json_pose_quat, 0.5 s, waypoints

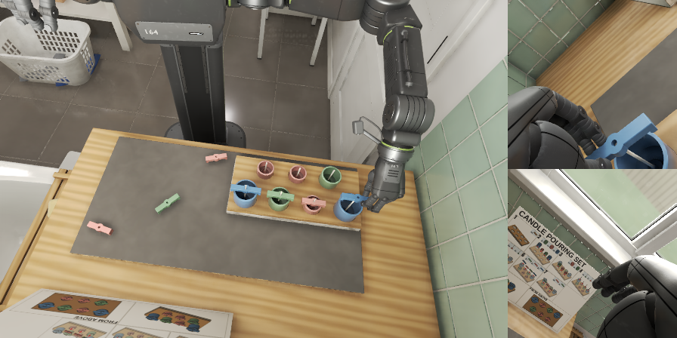R 492 -25 508, 10 -6 -99, 97 -23 11, 81, tips 13 -10 103, 18 89 104, 3 90 105, -11 90 102, -24 88 86. L 573 452 128, 0 0 -100, -99 15 0, 9, tips 12 -29 104, 20 -50 105, 6 -51 105, -9 -35 48, -18 -35 44. Base. Camera 822 157 713, -48 7 -87, 3 100 6
{"right": {"position": [0.492, -0.025, 0.508], "rotation": [0.053, 0.785, 0.616, 0.023], "gripper": 0.081, "thumb": [0.013, -0.010, 0.103], "index": [0.018, 0.089, 0.104], "middle": [0.003, 0.090, 0.105], "ring": [-0.011, 0.090, 0.102], "little": [-0.024, 0.088, 0.086]}, "left": {"position": [0.573, 0.452, 0.128], "rotation": [0.001, -0.652, 0.758, 0.000], "gripper": 0.009, "thumb": [0.012, -0.029, 0.104], "index": [0.020, -0.050, 0.105], "middle": [0.006, -0.051, 0.105], "ring": [-0.009, -0.035, 0.048], "little": [-0.018, -0.035, 0.044]}, "base": [0.000, 0.000, 0.000]}

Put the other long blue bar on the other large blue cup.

{"left": {"position": [0.571, 0.453, 0.109], "rotation": [0.000, -0.659, 0.752, 0.000], "gripper": 0.000, "thumb": [0.013, -0.038, 0.101], "index": [0.019, -0.047, 0.104], "middle": [0.005, -0.048, 0.104], "little": [-0.018, -0.035, 0.043]}}
